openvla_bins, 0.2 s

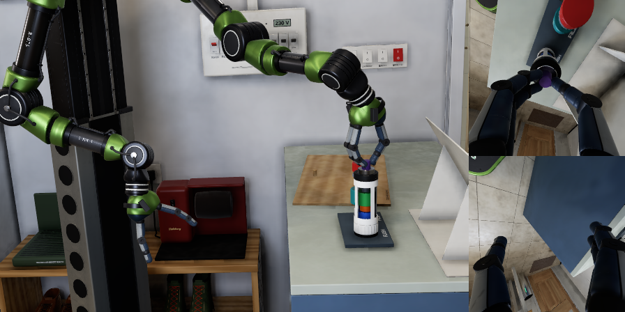R -169 218 1646, 60 78 17, 75 -62 23, 126, tips 0 -75 146, 12 74 147, -12 74 147. L 322 8 1522, 5 96 26, 96 -12 25, 12, tips 0 15 145, 12 -15 146, -12 -13 146. Base. Camera 1500, -5 -97 -26

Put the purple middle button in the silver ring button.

128 128 128 128 128 128 255 128 128 128 128 128 128 128 128 128 128 129 128 128 128 128 0 128 128 128 128 128 128 128 128 128 128 128 128
